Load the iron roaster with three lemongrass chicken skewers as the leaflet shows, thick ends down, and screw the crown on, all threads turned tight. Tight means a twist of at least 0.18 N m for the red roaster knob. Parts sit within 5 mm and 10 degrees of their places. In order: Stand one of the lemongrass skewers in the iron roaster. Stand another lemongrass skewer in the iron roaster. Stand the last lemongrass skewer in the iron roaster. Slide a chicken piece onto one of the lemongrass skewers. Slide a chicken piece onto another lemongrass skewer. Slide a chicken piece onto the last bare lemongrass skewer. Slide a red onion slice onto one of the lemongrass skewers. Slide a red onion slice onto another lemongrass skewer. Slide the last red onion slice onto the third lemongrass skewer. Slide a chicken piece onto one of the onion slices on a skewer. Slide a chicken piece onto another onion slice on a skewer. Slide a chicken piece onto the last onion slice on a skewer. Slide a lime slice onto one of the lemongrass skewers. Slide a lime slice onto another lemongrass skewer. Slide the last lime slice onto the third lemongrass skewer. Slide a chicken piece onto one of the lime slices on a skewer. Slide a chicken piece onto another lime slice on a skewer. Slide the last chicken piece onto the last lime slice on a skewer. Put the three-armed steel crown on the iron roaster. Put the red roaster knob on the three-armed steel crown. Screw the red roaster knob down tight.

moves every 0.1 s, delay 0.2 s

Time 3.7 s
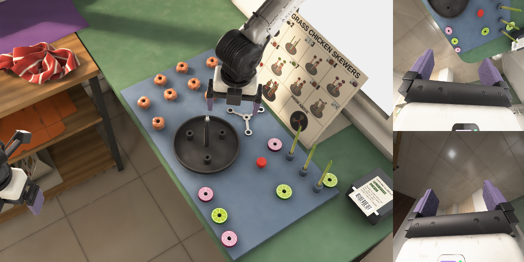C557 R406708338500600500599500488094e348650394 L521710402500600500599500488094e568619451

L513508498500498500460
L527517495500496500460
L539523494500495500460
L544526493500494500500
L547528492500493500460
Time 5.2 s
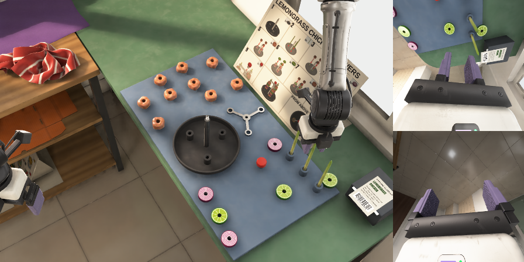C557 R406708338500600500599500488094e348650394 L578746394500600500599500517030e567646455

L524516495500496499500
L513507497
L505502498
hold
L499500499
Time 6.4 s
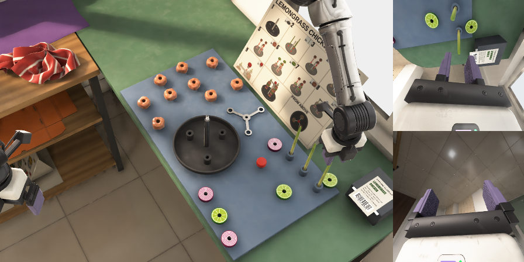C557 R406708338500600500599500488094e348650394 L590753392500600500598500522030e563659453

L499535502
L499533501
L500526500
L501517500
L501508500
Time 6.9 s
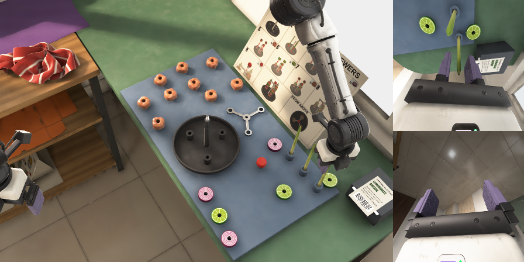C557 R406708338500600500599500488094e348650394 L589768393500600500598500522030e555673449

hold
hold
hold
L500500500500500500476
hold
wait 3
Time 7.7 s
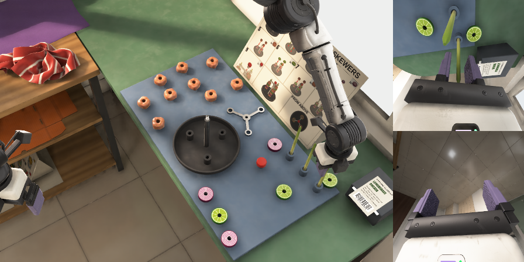C557 R406708338500600500599500488094e348650394 L590770393500600500598500522030e554675447

hold
hold
hold
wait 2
L500484500
L497468501
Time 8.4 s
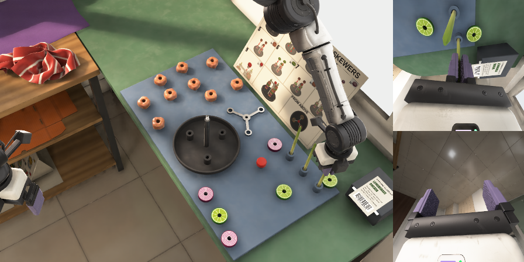C557 R406708338500600500599500488094e348650394 L590770393500600500598500522007e554675447

L485461505500500500497
L468467509
L452480514
L446492515
L443499516
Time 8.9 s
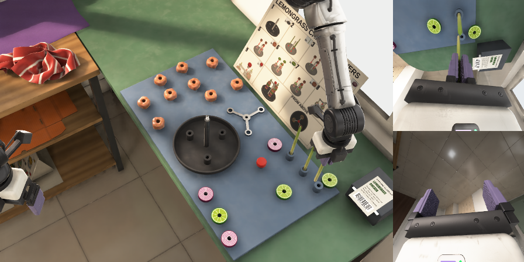C557 R406708338500600500599500488094e348650394 L583757395501600500598499522006e563659455

L443499516
L444499516
L444501517500500501506
L444502517
L444503516
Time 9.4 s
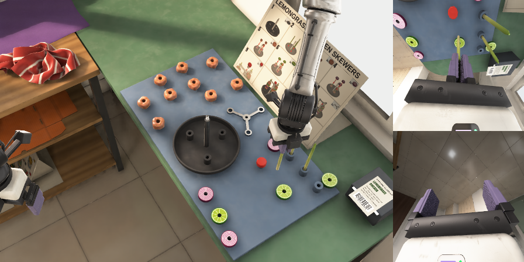C557 R406708338500600500599500488094e348650394 L552754403500600500598500522006e567650458

L445504515
L445506516
L446507516
L447507515
L457506511
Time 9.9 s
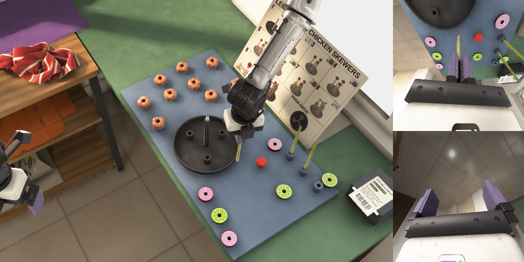C557 R406708338500600500599500488094e348650394 L526756410500600500598500522006e564658461

L469505508
L485502504
L495500502
hold
hold
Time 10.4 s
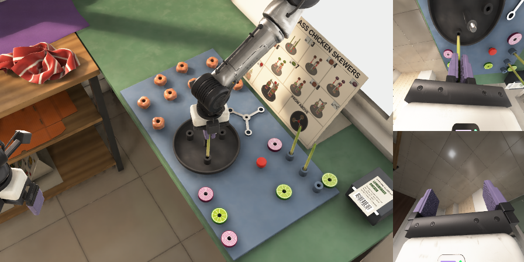C557 R406708338500600500599500488094e348650394 L507759415500600500598500522006e559671463

hold
L501507501
L501514501
L500519501
L500519500
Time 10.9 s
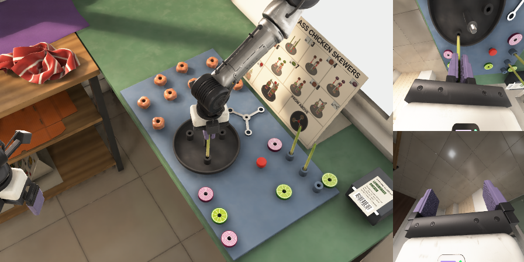C557 R406708338500600500599500488094e348650394 L507762415500600500598500522006e558673464

L501516500
L500512500
L500507500
hold
hold
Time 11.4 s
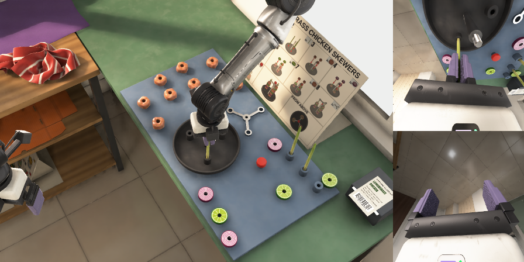C557 R406708338500600500599500488094e348650394 L507769415500600500598500522006e555677464

L500501500500499500519
hold
hold
hold
hold
hold
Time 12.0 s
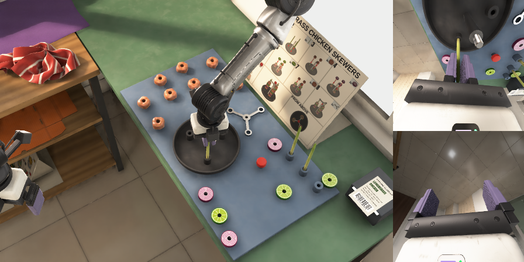C557 R406708338500600500599500488094e348650394 L507769415499600500597501523021e555678464

hold
hold
hold
hold
L500484500500500500505e507488495
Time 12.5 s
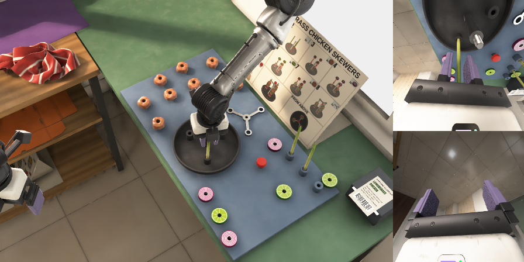C557 R406708338500600500599500488094e348650394 L507769415500600500597500523025e555678465

L501468500
L505455499
L510454499
L526465497
L542481494
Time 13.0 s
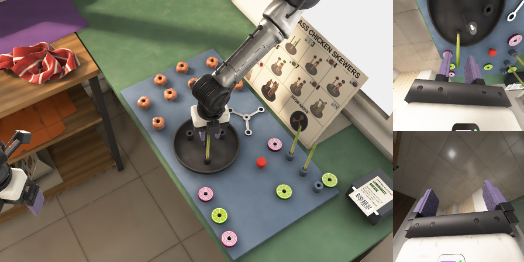C557 R406708338500600500599500488094e348650394 L508755415500600500597500523030e562665462

L552495493
L554502492
L555505492
L554505492
L554505493
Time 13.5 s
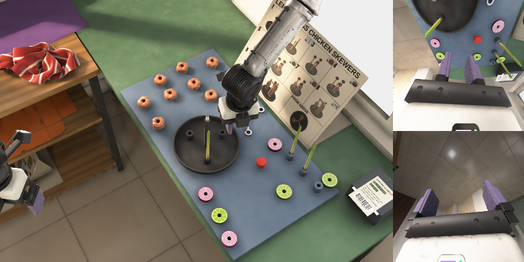C557 R406708338500600500599500488094e348650394 L528749413499600500597501523030e567647459

L554505493
L555505492500501499500
L554505492
L553505493
L551505493
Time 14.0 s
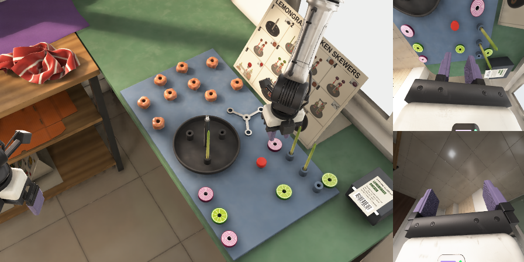C557 R406708338500600500599500488094e348650394 L560752409500600500598500522030e568640457

L541504495
L529503496
L515502498
hold
hold
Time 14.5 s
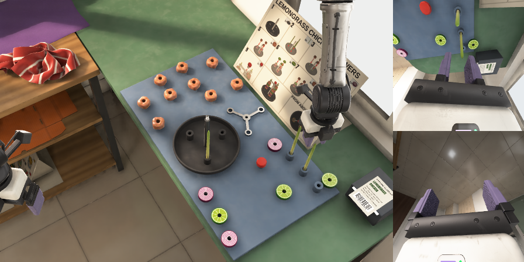C557 R406708338500600500599500488094e348650394 L580754407500600500598500522030e568645458

hold
hold
L500513500
L501527500
L499534501
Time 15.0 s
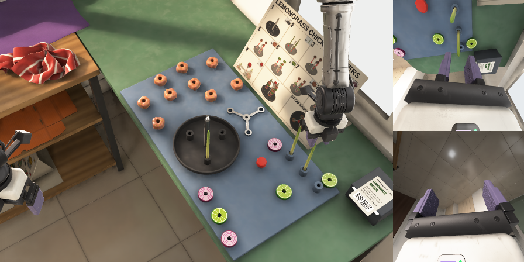C557 R406708338500600500599500488094e348650394 L581754407500600500598500522030e568645458

L500530500
L500522499
L499515500
L500508500
hold
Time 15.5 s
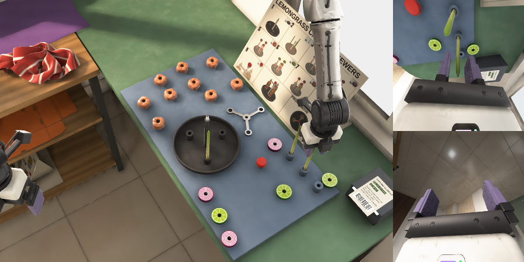C557 R406708338500600500599500488094e348650394 L581768407500600500598500522030e563661459

hold
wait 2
L500500500500499500476
hold
L500500500500500500500
hold
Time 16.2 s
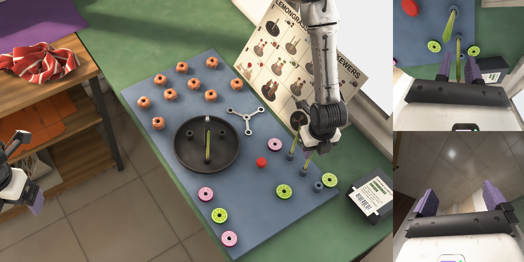C557 R406708338500600500599500488094e348650394 L581770407500600500598500522030e562664459

hold
hold
hold
L500500500500500500497
hold
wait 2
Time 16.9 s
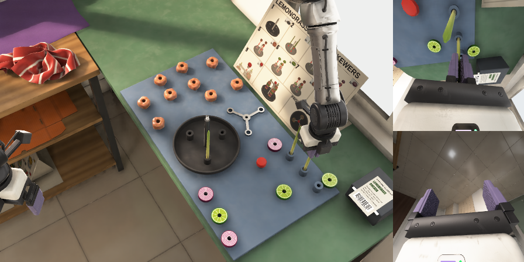C557 R406708338500600500599500488094e348650394 L581770407500600500598500522007e562664459

hold
hold
L500484500
L497469502
L488462507
L474467514500500500506
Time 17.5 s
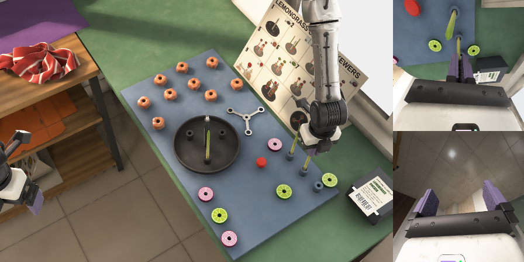C557 R406708338500600500599500488094e348650394 L581763407500600500597500522006e565657459

L460479521
L453491525
L450498527
L450500527
L451501526
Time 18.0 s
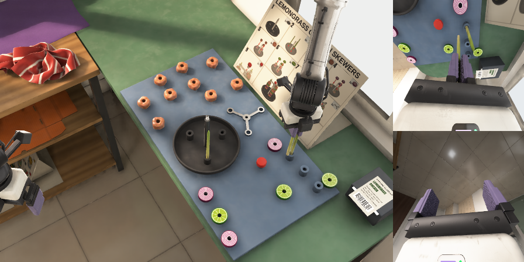C557 R406708338500600500599500488094e348650394 L561754417501600500597499522006e569637457

L451502526
L451504527
L452506526
L452507525
L455507524
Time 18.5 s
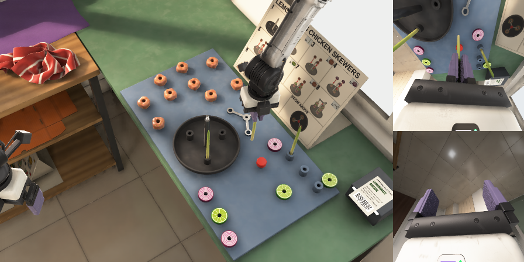C557 R406708338500600500599500488094e348650394 L538755428501600500598499522006e569638458

L463506520
L474505514
L487503507
L496501502
hold
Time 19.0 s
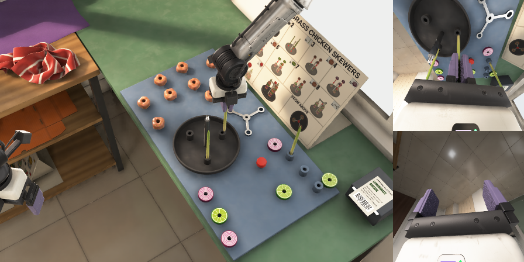C557 R406708338500600500599500488094e348650394 L519758438501600500597500522006e567652466

hold
hold
L500507500
L500514501
L499518501
L499519501
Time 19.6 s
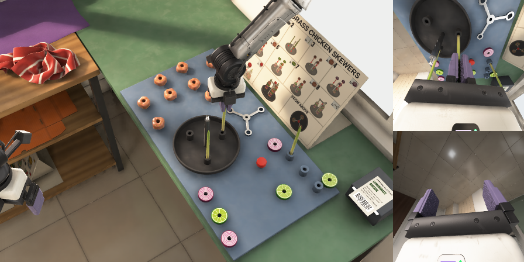C557 R406708338500600500599500488094e348650394 L519759438500600500598500522006e567653466

L500516500
L500512500
L500506500
L500502500
hold
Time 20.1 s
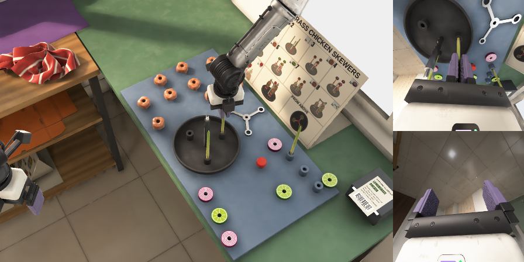C557 R406708338500600500599500488094e348650394 L519768439500600500597500522006e564661470

hold
L500501500500500500519
hold
hold
hold
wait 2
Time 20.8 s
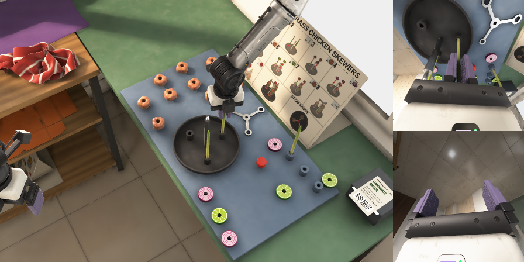C557 R406708338500600500599500488094e348650394 L519768439500600500597500522021e564661470

hold
hold
L500485500500500500505
L500470500
L502456499
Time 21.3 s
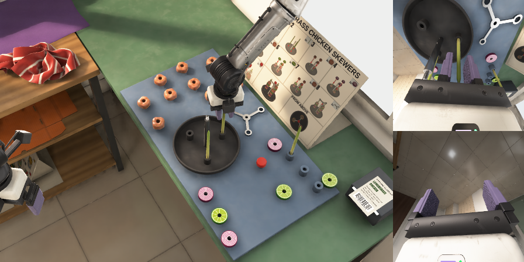C557 R406708338500600500599500488094e348650394 L519768439500600500597500522025e564661470

L504454499
L516465494
L531481488
L543496485
L547503483
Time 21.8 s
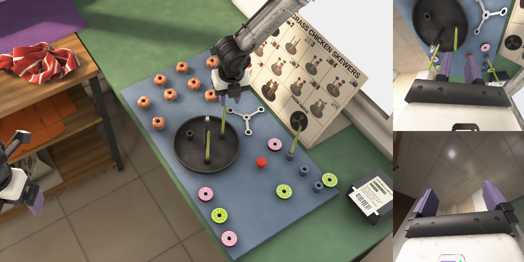C557 R406708338500600500599500488094e348650394 L525748436501600500597500522030e569637458

L549507483
L549507482
L550507482
L549506482500500500500
L548506482
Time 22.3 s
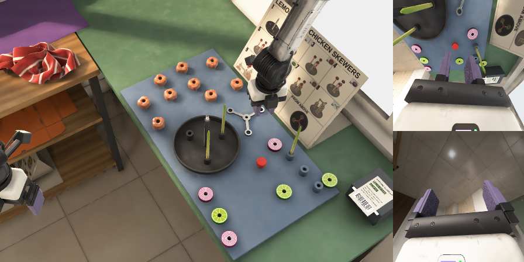C557 R406708338500600500599500488094e348650394 L548751429500600500597500522030e569630454

L545506483
L536506487
L526504491
L513502496
L504500498500500500500
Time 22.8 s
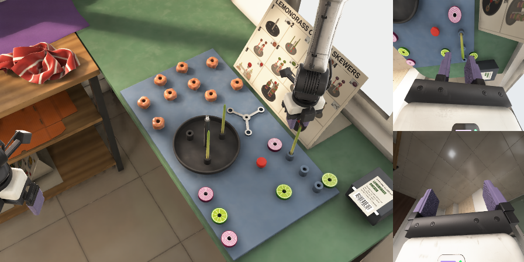C557 R406708338500600500599500488094e348650394 L570754421500600500597500522030e569633456

L500500500
hold
hold
L500513500
L500527500
L499534501
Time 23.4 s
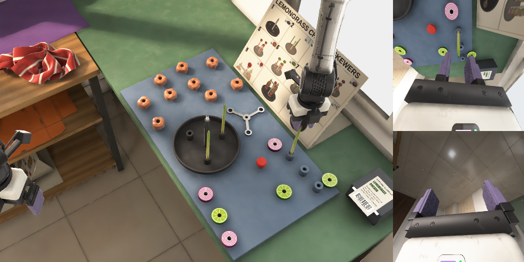C557 R406708338500600500599500488094e348650394 L572754420500600500597500522030e569637458

L499530500
L500522499
L500515500
L500508500
hold
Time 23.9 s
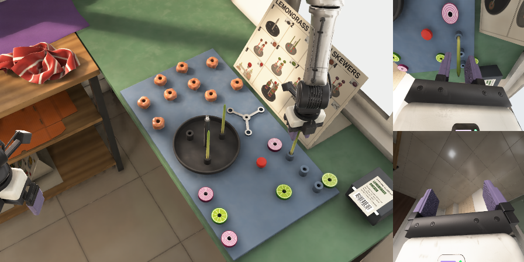C557 R406708338500600500599500488094e348650394 L572768420500600500597500522030e566653464

L501500500
hold
L500499500500500500476
L500500500
L500500500
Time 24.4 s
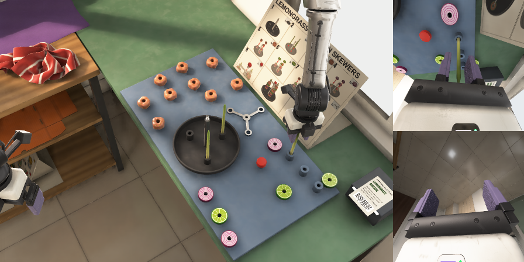C557 R406708338500600500599500488094e348650394 L572770420500600500597500522030e566655464

hold
hold
hold
hold
hold
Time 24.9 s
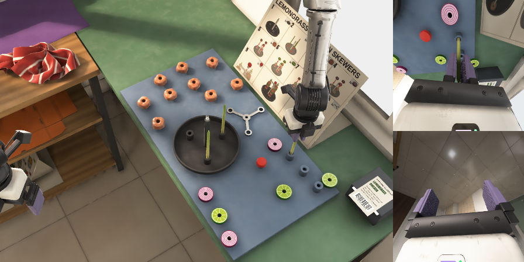C557 R406708338500600500599500488094e348650394 L572770420500600500597500522007e566655464

hold
L500500500500500500497
hold
hold
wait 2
L500484501
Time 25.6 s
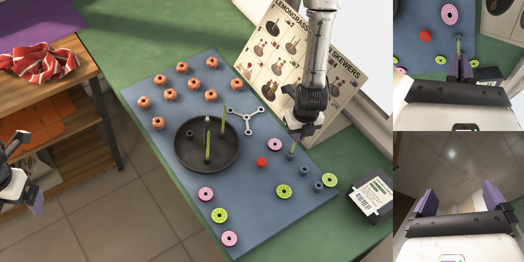C557 R406708338500600500599500488094e348650394 L572770420500600500597500522006e566655464

L498468502
L490460510
L477465520500500500506
L466476531
L460487536
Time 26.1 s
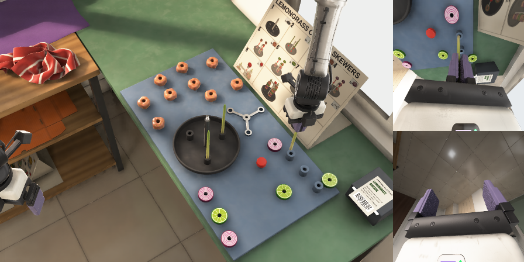C557 R406708338500600500599500488094e348650394 L568756424501600500597499522006e569635457

L457493539
L457494539
L458494537
L457495535
L453498529
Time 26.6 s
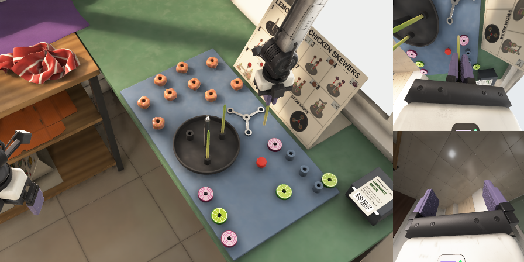C557 R406708338500600500599500488094e348650394 L549751441500600500598500522006e569627453

L450500520
L447504508
L446507497
L447511487
L449512480
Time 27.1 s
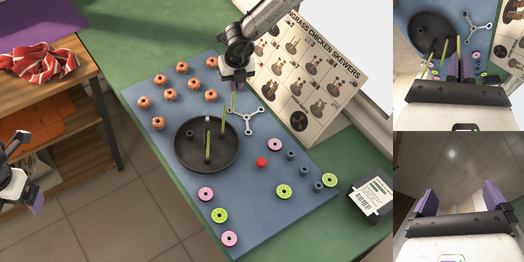C557 R406708338500600500599500488094e348650394 L523751451500600500597500522006e569635459

L451513476
L454512476
L463510480
L474507486e485530497
L487504493
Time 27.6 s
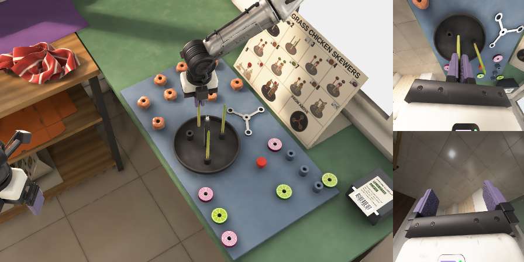C557 R406708338500600500599500488094e348650394 L497758439500600500597500522006e560668467

L495501497
hold
hold
hold
L501507500
L501513501
